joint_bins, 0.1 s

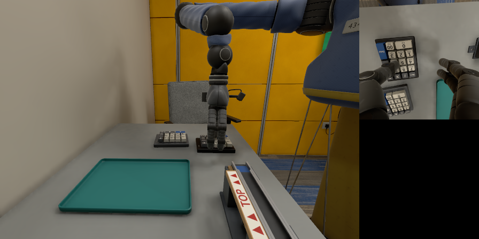R joints 98 40 -112 127 -68 -7 115, 590 -139 60, 5 9 -100, 50 86 10, 96, tips 0 -61 177, 15 58 178, -15 58 178. Torso joints 689. Base. Camera 881 320 286, -32 -90 -29, -94 34 -1

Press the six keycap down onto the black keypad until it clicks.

130 126 126 132 128 127 134 162 128 128 128 128 128 128 128 128 128 126 128 128 128
